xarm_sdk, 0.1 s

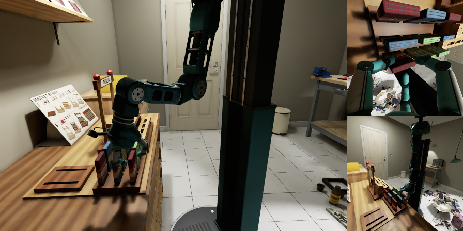R 405 104 136, -13 -48 -87, -69 -59 43, 49, tips 0 -35 152, 30 17 152, -25 15 152. Base. Camera 418 712 472, -25 -91 -32, -96 28 -3
arm.set_servo_cartesian([405.4, 104.3, 136.5, 154.0, -14.5, -42.3])
arm.set_gripper_position(282)
arm.move_thumb(0.0, -34.9, 152.5)
arm.move_index(29.9, 17.3, 152.1)
arm.move_middle(-25.2, 14.5, 152.3)
base.move(0.0, 0.0, 0.0)

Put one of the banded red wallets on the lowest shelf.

arm.set_servo_cartesian([404.5, 103.3, 119.4, 154.1, -14.5, -42.3])
arm.move_thumb(0.0, -35.0, 152.4)
arm.move_index(29.9, 17.5, 152.1)
arm.move_middle(-25.0, 14.6, 152.4)
